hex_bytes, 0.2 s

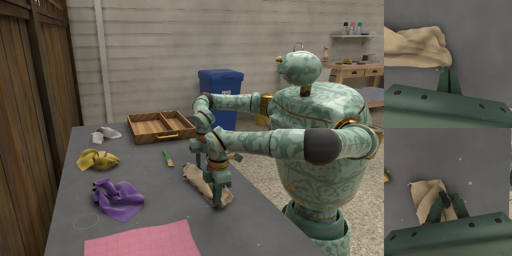R 46 534 1032, 0 100 -1, 97 0 22, 28. L 80 522 767, 0 100 0, 32 0 -95, 2. Base. Camera 563, 0 33 94, 100 0 0

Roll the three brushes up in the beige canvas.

800800800800800800BE4800800800800800800F8E800800800
